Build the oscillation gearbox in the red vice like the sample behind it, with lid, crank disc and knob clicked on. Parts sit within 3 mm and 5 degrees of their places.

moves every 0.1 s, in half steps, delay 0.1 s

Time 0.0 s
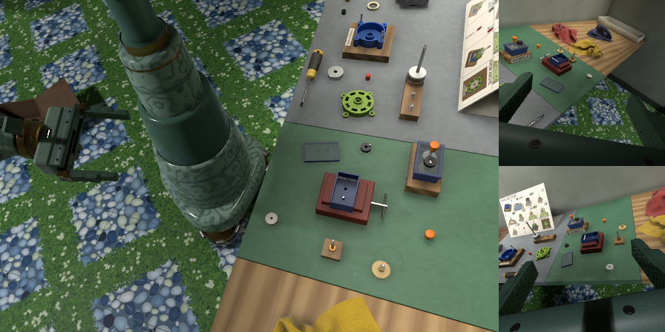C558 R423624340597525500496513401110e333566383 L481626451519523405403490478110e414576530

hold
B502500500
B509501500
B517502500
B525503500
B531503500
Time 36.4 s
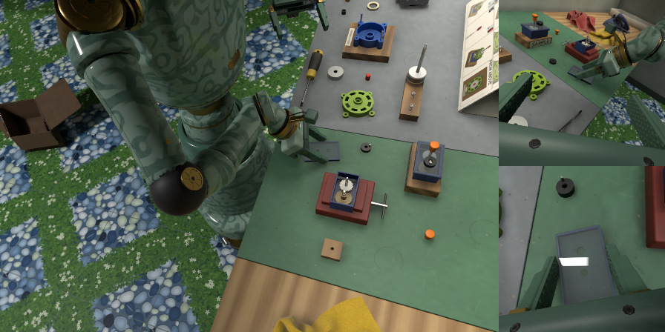C558 R514698377564577497496500400055e449628319 L506660442519523405403490478110e466626557

R499478498500514500500
R500460494500532500500e509508512
R501448487500550500500e514520523
R501440479500566500500e517534535
R503438470500574500500
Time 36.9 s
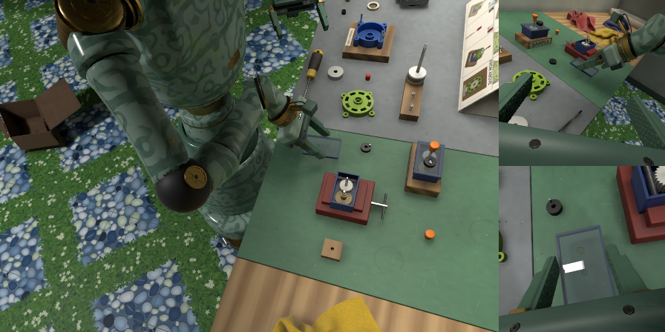C558 R514689375561577481469500405055e451630321 L506660442519523405403490478110e466626557

R505442464498578501500
R507450457498576501500
R507460455498568501500
R509470456498562501500e514530546
R511476456498560501500e551464507
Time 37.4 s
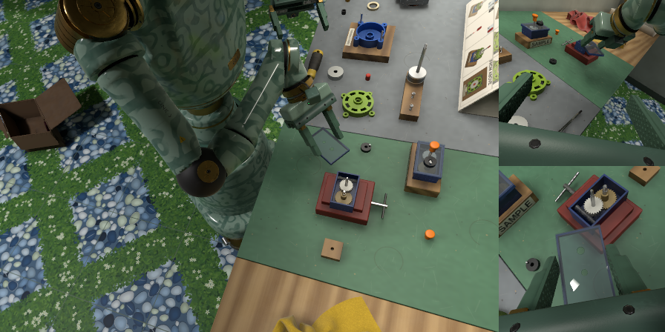C558 R516676365537577448418500442055e454641333 L506660442519523405403490478110e466626557

R516478444500564500500e586396473
R517476429500572500500e590364466
R516476426501578502500e574370481
R515478430501576502500e557392497
R514492443502566499500e539426508
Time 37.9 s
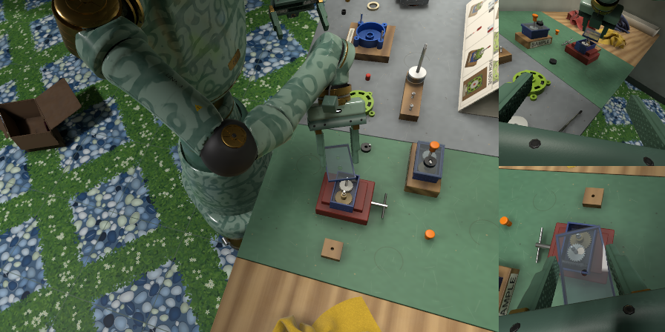C558 R520671348499576435400499501055e471619330 L506660442519523405403490478110e466626557

R510508458502550499500e526460512
R507518478499528498500
R502522491
R501514498
hold
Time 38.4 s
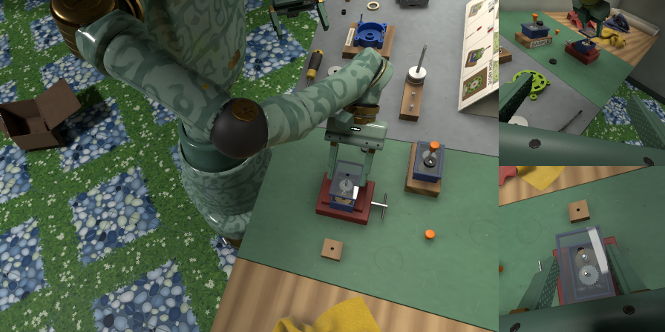C558 R522674341480576439405500531055e477610333 L506660442519523405403490478110e466626557

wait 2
R498502501
R498506501500498500500
R500510500
R500510500
R501512502
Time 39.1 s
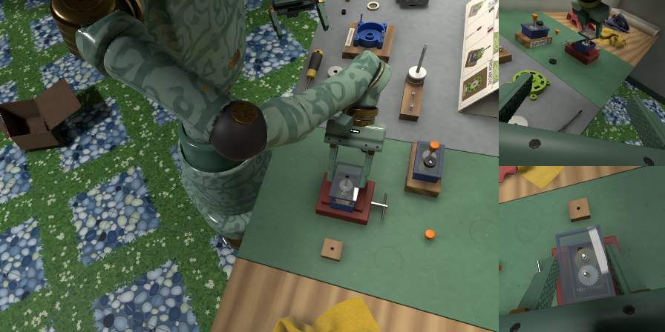C558 R522676340481576438405500530055e477612333 L506660442519523405403490478110e466626557

R501512502
R500510500
R499510498
R498510501
R498512501
